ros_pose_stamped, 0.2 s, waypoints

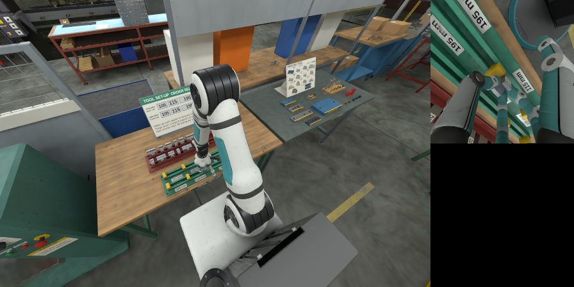R 433 -6 55, 0 -2 -100, 1 100 -2, 15, tips 0 -17 145, 89 -29 145, 9 12 145, -8 12 145, -95 -31 143. Camera 8 151 877, 54 -30 -79, -49 -87 0
pose: {position: {x: 0.4327, y: -0.0056, z: 0.0546}, orientation: {x: -0.005, y: -1.000, z: 0.010, w: 0.001}}
gripper: {position: 0.0150}
thumb: {thumb_x: 0.0000, thumb_y: -0.0169, thumb_z: 0.1455}
index: {index_x: 0.0887, index_y: -0.0290, index_z: 0.1446}
middle: {middle_x: 0.0087, middle_y: 0.0123, middle_z: 0.1450}
ring: {ring_x: -0.0080, ring_y: 0.0122, ring_z: 0.1446}
little: {little_x: -0.0951, little_y: -0.0308, little_z: 0.1428}

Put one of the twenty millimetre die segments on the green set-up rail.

pose: {position: {x: 0.4321, y: -0.0073, z: 0.0540}, orientation: {x: -0.005, y: -1.000, z: 0.011, w: 0.002}}
gripper: {position: 0.0023}
thumb: {thumb_x: 0.0000, thumb_y: -0.0180, thumb_z: 0.1455}
index: {index_x: 0.0888, index_y: -0.0292, index_z: 0.1446}
middle: {middle_x: 0.0097, middle_y: 0.0122, middle_z: 0.1450}
ring: {ring_x: -0.0089, ring_y: 0.0122, ring_z: 0.1446}
little: {little_x: -0.0948, little_y: -0.0308, little_z: 0.1430}
